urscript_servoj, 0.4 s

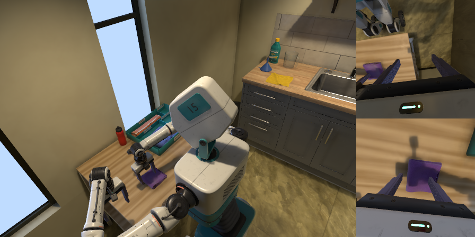R joints 91 -9 -100 68 -87 86 78, 445 84 50, 0 -9 -100, -3 -100 9, 90. L joints 118 82 -100 124 104 -103 -136, 330 359 191, 0 0 -100, 0 100 0, 110. Torso joints 329. Base. Camera -289 524 1132, 55 -56 -62, -75 -66 -7
servoj([1.5826, -0.1505, -1.7460, 1.1805, -1.5109, 1.4997, 1.3541]) # right
rq_move(76) # right
servoj([2.0588, 1.4359, -1.7388, 2.1695, 1.8124, -1.7941, -2.3816]) # left
rq_move(36) # left
set_torso([0.329])
set_base([0.000, 0.000, 0.0000])

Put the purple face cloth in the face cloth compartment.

servoj([1.5558, -0.1459, -1.7662, 1.1853, -1.5318, 1.4707, 1.3586]) # right
rq_move(80) # right
servoj([2.0585, 1.4350, -1.7392, 2.1697, 1.8121, -1.7939, -2.3804]) # left
set_base([0.000, 0.000, 0.0002])
